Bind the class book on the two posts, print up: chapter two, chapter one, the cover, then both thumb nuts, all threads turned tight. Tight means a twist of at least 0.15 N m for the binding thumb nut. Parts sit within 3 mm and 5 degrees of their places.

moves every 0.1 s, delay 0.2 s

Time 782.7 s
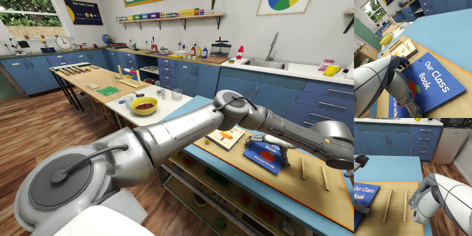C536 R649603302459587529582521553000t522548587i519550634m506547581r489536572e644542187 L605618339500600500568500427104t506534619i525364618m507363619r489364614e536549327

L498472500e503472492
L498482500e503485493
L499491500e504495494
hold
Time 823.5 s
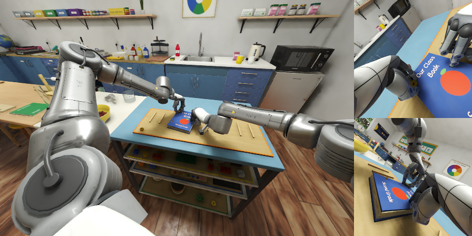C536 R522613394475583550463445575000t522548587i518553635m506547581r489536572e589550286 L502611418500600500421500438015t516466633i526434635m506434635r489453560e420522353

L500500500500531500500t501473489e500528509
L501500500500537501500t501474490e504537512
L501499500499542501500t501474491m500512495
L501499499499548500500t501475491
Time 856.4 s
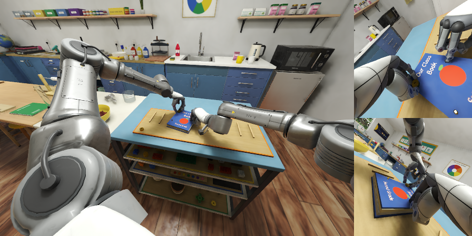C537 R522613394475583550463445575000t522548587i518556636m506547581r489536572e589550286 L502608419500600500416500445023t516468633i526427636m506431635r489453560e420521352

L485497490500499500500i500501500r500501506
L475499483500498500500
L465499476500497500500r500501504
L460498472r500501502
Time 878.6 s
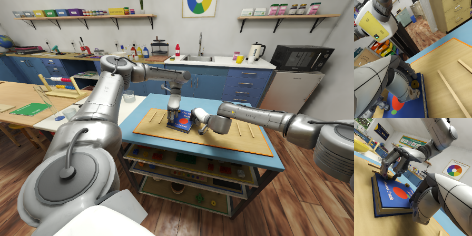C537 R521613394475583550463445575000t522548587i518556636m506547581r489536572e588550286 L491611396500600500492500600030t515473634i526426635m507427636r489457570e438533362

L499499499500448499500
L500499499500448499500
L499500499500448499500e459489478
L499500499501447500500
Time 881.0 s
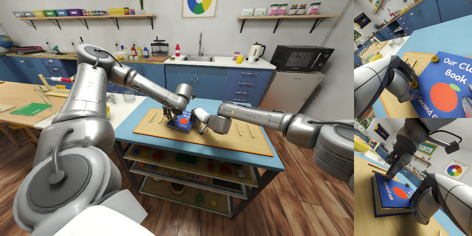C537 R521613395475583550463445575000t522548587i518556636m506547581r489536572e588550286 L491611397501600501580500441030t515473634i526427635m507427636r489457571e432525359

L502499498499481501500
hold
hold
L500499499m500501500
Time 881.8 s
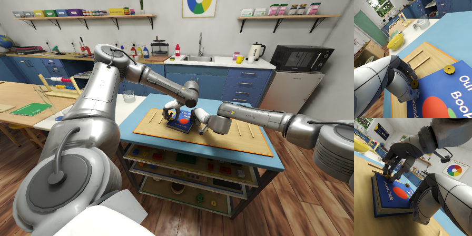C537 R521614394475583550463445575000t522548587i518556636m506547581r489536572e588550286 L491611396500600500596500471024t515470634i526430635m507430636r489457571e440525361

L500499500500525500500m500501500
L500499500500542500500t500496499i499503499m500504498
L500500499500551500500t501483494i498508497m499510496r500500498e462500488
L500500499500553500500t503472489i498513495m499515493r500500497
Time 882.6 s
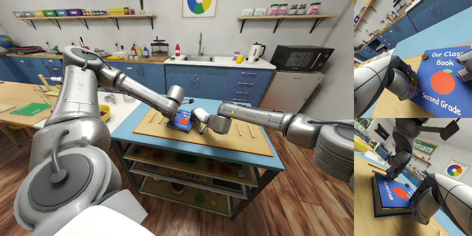C537 R522613394475583550463445575000t522548587i518556636m506547581r489536572e588550286 L491611396499600499516499401015t516466634i526435635m507434635r489456568e415527352

L500499499499553498500t501480493i498510497m500511495r500499497
L500499499499552498500t501483494i498509497m500510496r500499497
L500499499500546498500t500486495i499508497m500509496r500499497
L500499499500538499500t500487496i499507498m500508497r500499497
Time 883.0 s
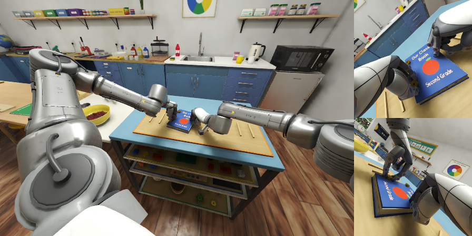C537 R522613394475583550463445575000t522548587i518556636m506547581r489536572e588550286 L491611396498600499450498413015t516466634i526434635m507434636r489456564e403527345

L500499500499534499500t500487496
L500499500499532499500t500484495i498508497m500510496r500499499
L500499500500531500500t500484495r500499499
L500500499500531500500t500485495
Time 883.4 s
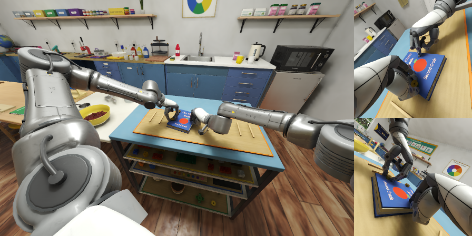C537 R522613394475583550463445575000t522548587i518556636m506547581r489536572e588550286 L491611396500600500409499458016t516466634i526434635m507434636r489454561e401525342

L500500499499534500500t500484495i499509497m499510496
L500499499499541500500t500482494i499510497m499511495
L500499499499546500500t500481494e531508523
L500499499499550500500t500481494
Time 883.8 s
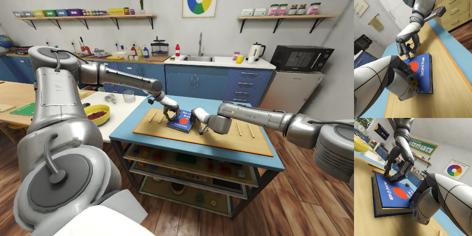C537 R522613395475583550463445575000t522548587i518556636m506547581r489536572e588550286 L491611397500600500400500508016t516466634i526434635m507434636r489454560e408526347

L501499499500552501500t500481494
L500499499500553501500t500481494e546514526
L500499499499553501500t500482494i498508497
L500499499499554501500t500482494m499510496
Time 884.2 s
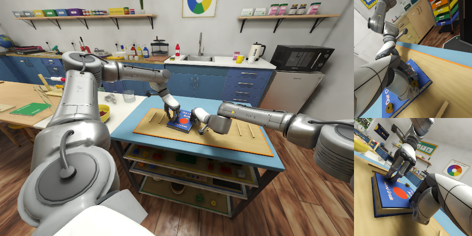C537 R522613394475583550463445575000t522548587i518556636m506547581r489536572e589550286 L491611396501600500432500573015t516466634i526435635m507435635r489454560e423530357

L500499499500554501500t500483494e544509515
L500499499501554501500t500483495i498507498
L500499500501553502500t500481494m500509496
L500499500501553502500t500481494i499508498e527504506
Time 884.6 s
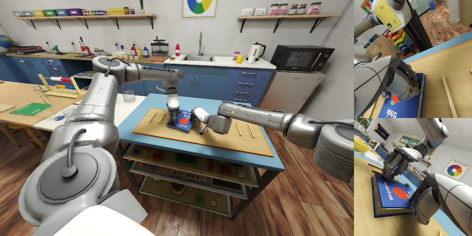C537 R521613394475583550463445575000t522548587i518556636m506547581r489536572e588550286 L491611396502600500503500600016t516467634i526435635m506435635r489454560e439534363

L500499500501554501500t500481494
L500499500501554501500t500482494e513498502
L500499500501548501500t500483495i498507498m500508497
L501498499501530501500t499484495
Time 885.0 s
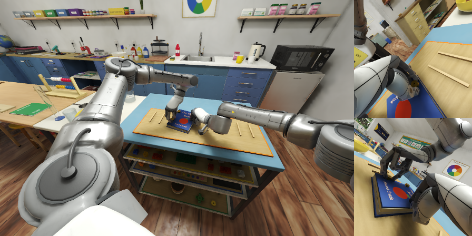C537 R521613394475583550463445575000t522548587i518556636m506547581r489536572e588550286 L491611396501600499572500569015t516467634i526435635m506435635r489454560e445534364

L500499500501511501500t499485496i498506498m500507497
L500499500t499486496
Lt499486496i499506498
Lt498491497i500504498m500504498
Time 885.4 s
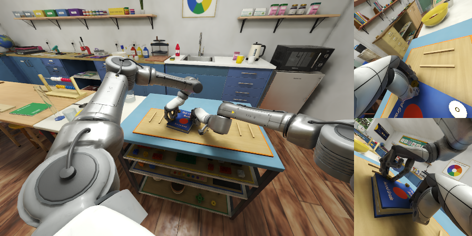C537 R521613394475583550463445575000t522548587i518556636m506547581r489536572e588550286 L491611396500600499588501548016t516467634i525435635m506435636r489454560e445534364

Lt498492498i500503499
Lt499496499i499502500m500502499
L500498500501498500500t500499500i499500500m500501500
L500498500501497500500t500501500m500499500
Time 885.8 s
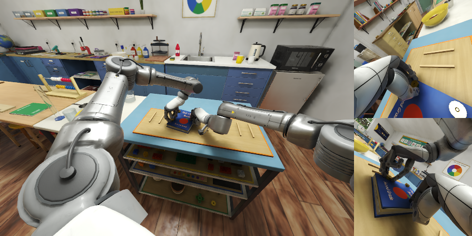C537 R521613394475583550463445575000t522548587i518556636m506547581r489536572e588550286 L491611396500600499588501548017t516468634i526434636m506434636r489454560e445534364

L501498499500497500500i500499500
L501499499500493500500i500499500
L500499500500486500500t500501500i500498500m500499500
L500499499500472500500t499505500i500494500m500495500r500501501
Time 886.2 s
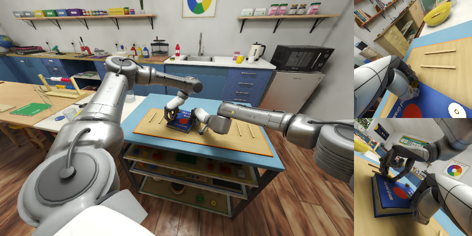C537 R521613394475583550463445575000t522548587i518556636m506547581r489536572e588550286 L491611396500600500584500553020t515469634i526432636m506433636r489454560e446534364

L500499499500457500500i500493500m500492499r500502505e501503501
L500499500500448500500i500496500m500495499r500501507
L499499500500445500500t500499500r500500507e487500498
L499500499500444500500t500499500r500501506
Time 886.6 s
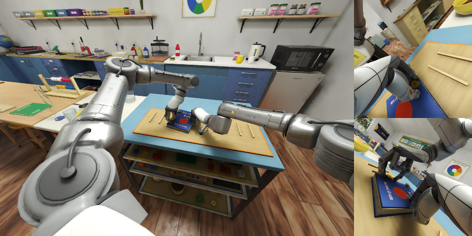C537 R521613394475583550463445575000t522548587i518556636m506547581r489536572e588550286 L491611396500600500543500590031t515474634i526426636m506426635r489455565e444535364

L499499499500444500500e472495493
L499499499500444499500
L500499500500444499500r500500501
L499500500500444499500e457490481
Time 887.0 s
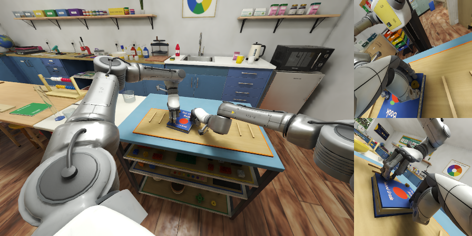C537 R521613394475583550463445575000t522548587i518556636m506547581r489536572e588550286 L491611396499600500464499593030t515473634i525426636m506426635r489456570e432533361

L499500499500444499500
L499499498501445499500
L499499499501446500500e462486474
L500499499501451499500
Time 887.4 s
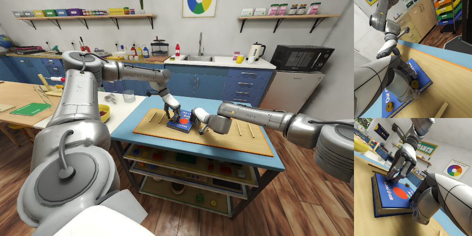C537 R522613394475583550463445575000t522548587i518556636m506547581r489536572e588550286 L491611397498600499408499538030t515473634i525426636m506426635r489456571e414528352

L501499498501460499500e480488482
L500500498501467499500
L501499498501470499500
L502500497501481499500
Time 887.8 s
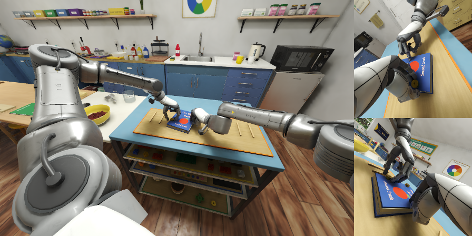C537 R522613394475583550463445575000t522548587i518556636m506547581r489536572e588550286 L491611397499600499403498477030t515473634i525426636m506426635r489456571e405523344

hold
hold
hold
L500499499
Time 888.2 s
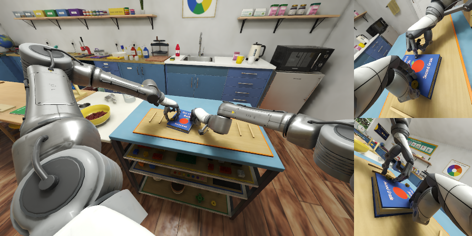C537 R522613394475583550463445575000t522548587i518556636m506547581r489536572e588550286 L491611396500600499408499461030t515473634i525426636m506426635r489456571e402523342

hold
L500500499t500497500i500504500m501503500
L500501499500501500500t501495500i500506500m501505500
L500501499500503500500i500506500
L500500499500504500500t501496500i500505500m500505500
L500500500500510500500t501496500m500504500
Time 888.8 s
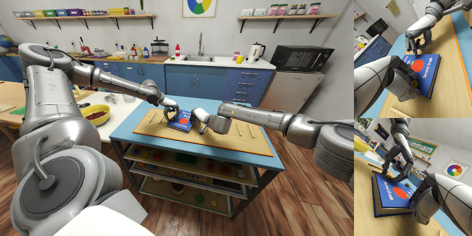C537 R522613395475583550463445575000t522548587i518556636m506547581r489536572e588550286 L491611396500600499408499462025t515470634i526430636m507429635r489456571e402523342

L499500500500521500500t500495499i500504499m499502499
L500500499500529500500t502481494i498512496m499508496r500500498
L500500499500535500500t503471488i497517493m499513493r500500497
L501499499500544500500t502475490i497516494m500512495r500500497
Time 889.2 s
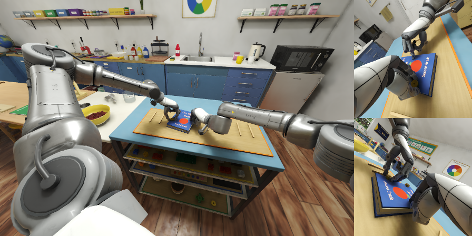C536 R522613395475583550463445575000t522548587i518556636m506547581r489536572e588550286 L491611397500600500401500483018t516466634i526432636m507432635r489456571e405524345

L501499499499550500500t502476490i497516494m500512495r500500497
L501499499499551500500t502476491r500500497e541513527
L501499499499552500500t502476491i498515495m499511496r500500497
L501499499500552501500t502477491r500499497
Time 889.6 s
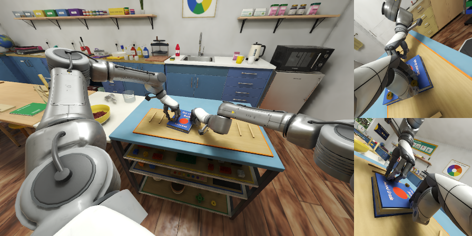C537 R522613394475583550463445575000t522548587i518556636m506547581r489536572e589550286 L491611396500600500411500545015t516465633i525434635m507433634r489456567e417528354

L500499499500552501500t501478492i498513496m499509497r500499497e546511520
L500499499500552501500t501480493i498511496m500508497r500499497
L501499499500552501500t501481494i498510497m500507497
L500499499500551502500t501483495m500506498r500499498e537506510
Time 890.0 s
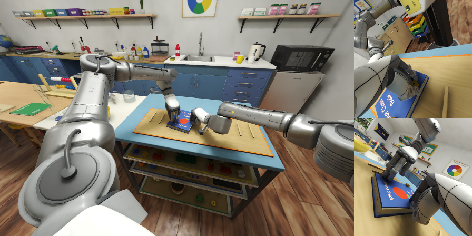C537 R522614394475583550463445575000t522548587i518556636m506547581r489536572e588550286 L491611396501600500466500594015t516466634i526435635m506434635r489455563e434533361

L500499499500552502500t500484495i498509497m500505498
L500499499501552502500t500485495i498508497r500499499
L500499500501551501500t500485496i498507498m500504499e515499502
L500499500501551501500t500485495m500504498
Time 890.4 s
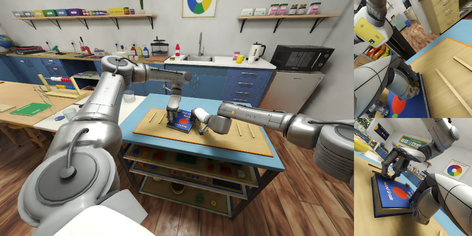C537 R521613394475583550463445575000t522548587i518556636m506547581r489536572e588550286 L491611396501600499540500592016t516467634i526435636m506434635r489454561e444534364

L501499499501544501500t501482494i499509497m500505497
L500499499501525501500t500483495m500505498
Lt500482495m500506498
Lt500481494i498510497
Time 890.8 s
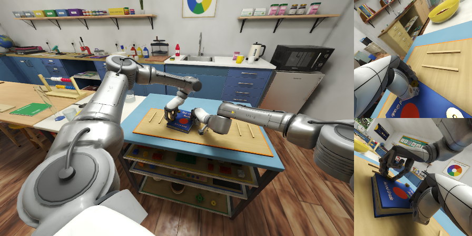C537 R521613394475583550463445575000t522548587i518556636m506547581r489536572e588550286 L491611396501600499585500552016t516466634i526434636m506434635r489454560e445533364

Lt500481494
Lt500489497i498506498m500503498
L500498500500499500500t500498500i500501500m500501500
L500497500500498500500t500501500i500499500m500499500
L500498499501497500500
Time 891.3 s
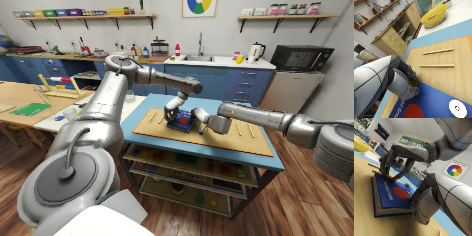C537 R521613394475583550463445575000t522548587i518556636m506547581r489536572e588550286 L491611396500600499589500546017t516467634i526435636m507434635r489454560e445533364

L500499499501494501500t500500499i500499499m500499499
L500499500500488501500t500500499m500499500
L500499500500478500500t500503500i500496500m500496500
L500499500500463500500t499505500i500493500m500495500r500502504e504502501
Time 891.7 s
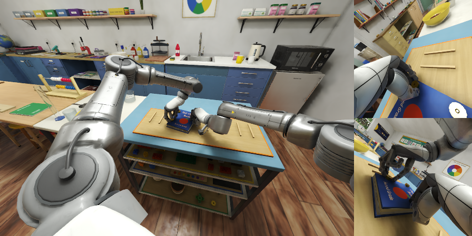C537 R521613394475583550463445575000t522548587i518556636m506547581r489536572e588550286 L491611396500600500585500553020t515469634i526433635m507433635r489454560e446534364

L499499500500453500500t499503500i499494500m500495500r500501506
L500499500500449500500t500501500r500501506
L499500499500448500500r500501506e485500498
L500499499500448500500r500501505
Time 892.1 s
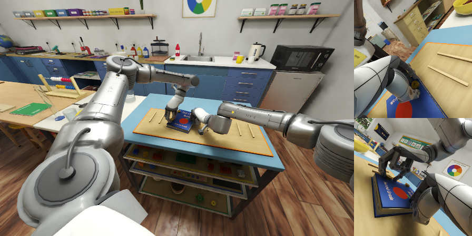C537 R521613394475583550463445575000t522548587i518556636m506547581r489536572e588550286 L491611396500600500544500590030t515473634i526427635m507427635r489455565e444534364

L500498499500447500500
L499499500500447499500e465495490
L499500500500448499500
L500499499501448499500e460488482
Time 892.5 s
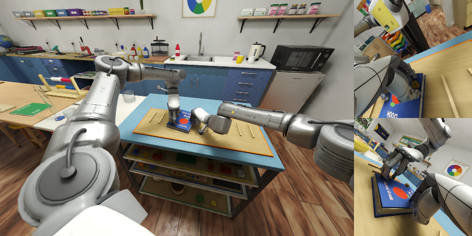C537 R521613394475583550463445575000t522548587i518556636m506547581r489536572e588550286 L491611396499600500470500595030t515473634i526426635m507426635r489456571e432532361

L500499499501448500500
L499498499501448499500
L499499499501450499500
L499499499501454499500e472489479
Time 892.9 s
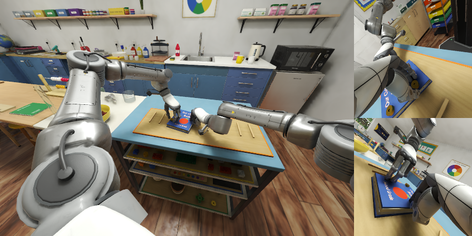C537 R522613394475583550463445575000t522548587i518556636m506547581r489536572e588550286 L491611397498600500412499548030t515473634i526426635m507426635r489456571e415527352

L500499499501459499500
L501499498501464499500e485490485
L501500498501467499500
L502499497501469499500e488503492
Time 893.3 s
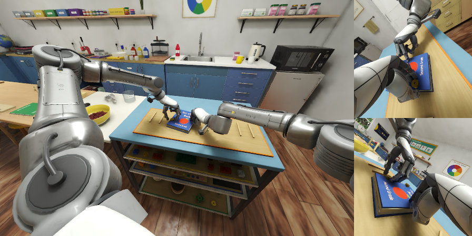C537 R522613394475583550463445575000t522548587i518556636m506547581r489536572e588550286 L490611397499600499401499485030t515473634i526426635m507426635r489456571e405523344

L502499497501469500500e487512495
L502500497501467500500
L501500498501464499500
L502499499501459499500
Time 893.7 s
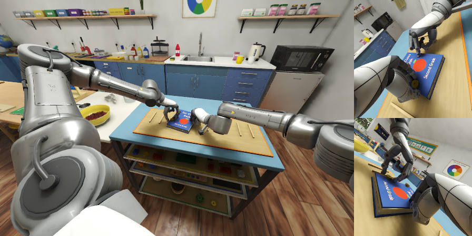C537 R522614395475583550463445575000t522548587i518556636m506547581r489536572e588550286 L491611397499600498418498442030t515473634i526426635m507426635r489456571e400526342

L502499499501453500500
L502499500501449500500
L501499500501448500500e536498524
L501500499500448501500
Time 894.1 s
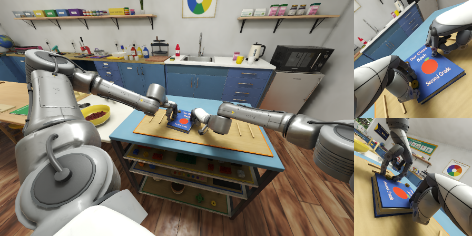C536 R522614395475583550463445575000t522548587i518556636m506547581r489536572e588550286 L491611396500600499468499405030t515473634i526426635m507426635r489456571e405528346

L501499499500448501500
L501500499500447502500e550495523
L500500499499447502500
L501499499499448502500
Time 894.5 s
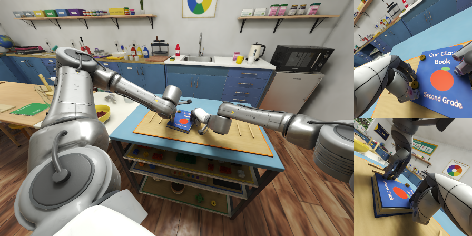C537 R522614395475583550463445575000t522548587i518556636m506547581r489536572e588550286 L491611397502600500534499406030t515473634i526426635m507426635r489456571e418527354

L501499499499448502500e545500514
L501500498499459502500
L501499497499479501500
hold
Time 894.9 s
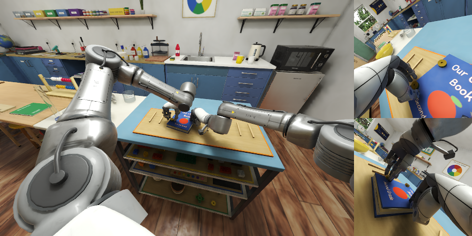C537 R521614394475583550463445575000t522548587i518556636m506547581r489536572e588550286 L491611397501600500593500462030t515473634i526426635m507426635r489456571e439526361

hold
hold
L501501500500501500500t500497500i500503500m500503500
L501502501500502500500t501494500i500506500m500506500
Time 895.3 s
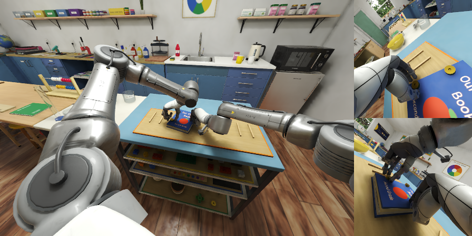C537 R521614394475583550463445575000t522548587i518556636m506547581r489536572e588550286 L491611396500600500596500472030t515473634i526426635m507426635r489456571e440526361

L501502500500504500500t501491500i500509500m500509500
L500500499500506500500t501496500i500505500m500504500
L500500499500509500500t500501500m501500500
L500500499500514500500t501486496i499506498m500507497r500500499
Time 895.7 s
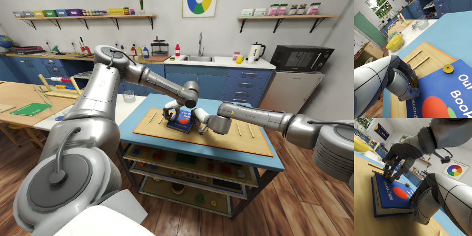C537 R521614394475583550463445575000t522548587i518556636m506547581r489536572e588550286 L491612397500600500595500468019t516467634i526433636m507432636r489456571e439526361

L500500500500530500500t503470489i498513495m499514494r500500497
L500500499500547500500t505460481i497519492m499519491e468500490
L499499499500554500500t505462482m499518491r500500497
L500499499500552499500t505461481i496519493m499519491r500500497
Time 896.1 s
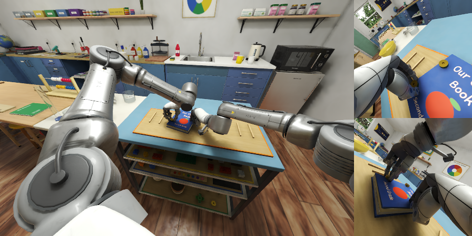C537 R521614394475583550463444575000t522548587i518556636m506547581r489536572e588550286 L491612397500600499579500439015t516466634i526435635m506434635r489456569e430526359

L500499499500534499500t504462482i496518493r500500497
Lt504464483i497518493m499518491r500500497
Lt503468485i497517493m499517492r500499497
Lt503470487i497515494m499515493r500499497
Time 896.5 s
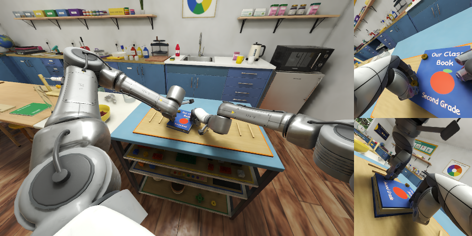C537 R522614395475583550463445575000t522548587i518556636m506547581r489536572e589550286 L491611396499600499531500405014t516465634i526434635m507434635r489456565e419527354

L500499500500504500500t502474490i497513495m499514494r500499497
L500499500500523500500t502474490m499513494r500499498
L500500500500543499500t502475490i497512495r500499499e465501480
L499500499500554499500t502475491i498511496r500499499
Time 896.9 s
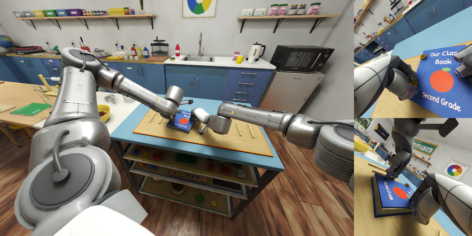C537 R521614394475583550463445575000t522548587i518556636m506547581r489536572e588550286 L491611396500600499529500404015t516465634i526435635m507434635r489455562e417527354

L499499499500553499500t503473490i498512496
L500499500500534499500t503469487i497515494m499515493
L500499500500513499500t503469487
Lt503470487
